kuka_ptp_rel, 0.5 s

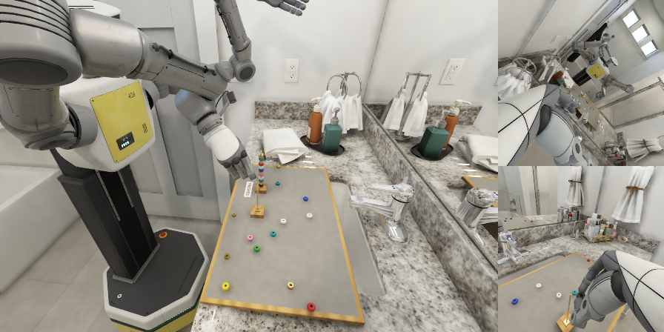R joints 119 54 -104 118 -109 81 -26, 584 -129 158, 37 23 -90, 57 -82 3, 3, tips 17 37 122, 18 65 124, 7 48 73, -11 44 65. L joints 74 57 -2 119 68 -99 136, 609 229 552, 50 -85 -19, -77 -53 35, 104, tips 9 10 133, 25 -112 135, 7 -113 135, -11 -113 131. Torso joints 678. Base. Camera 717 -609 512, -23 80 -55, 97 26 -2

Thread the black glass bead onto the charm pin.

R: PTP_REL {A1 -0.99, A2 -1.58, A3 0.17, A4 -3.58, A5 -0.27, A6 -0.79, A7 -1.69}
R: GRIP(0.0)
